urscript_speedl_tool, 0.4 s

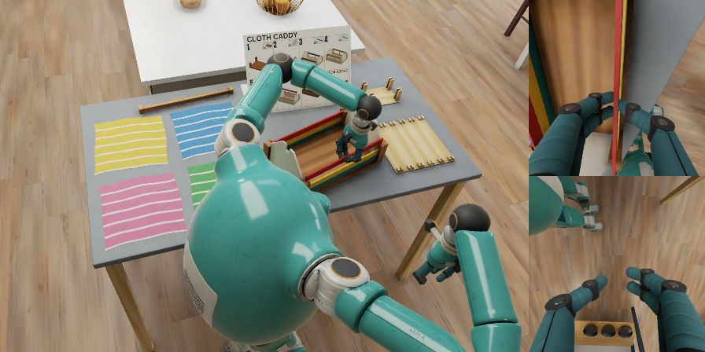R 441 967 506, 0 100 0, 92 0 40, 26, tips 0 -22 146, 12 21 146, -12 21 147. L 323 1108 1007, -9 99 8, 53 11 -84, 0, tips 0 8 145, 12 -9 146, -12 -9 147. Base. Camera 2090, 4 77 64, 100 -5 0

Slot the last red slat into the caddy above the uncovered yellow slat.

speedl(in_tool([0.000, 0.000, 0.000, 0.00, 0.00, 0.00]), a=5) # right
rq_move(202) # right
set_thumb([0.000, 0.000, 0.000]) # right
set_index([0.000, 0.000, 0.000]) # right
set_middle([0.000, 0.000, 0.000]) # right
speedl(in_tool([0.002, 0.005, 0.001, 0.00, 0.00, 0.00]), a=5) # left
rq_move(255) # left
set_thumb([0.000, 0.000, 0.000]) # left
set_index([0.000, 0.000, 0.000]) # left
set_middle([0.000, 0.000, 0.000]) # left
set_base([0.000, 0.000, 0.000])
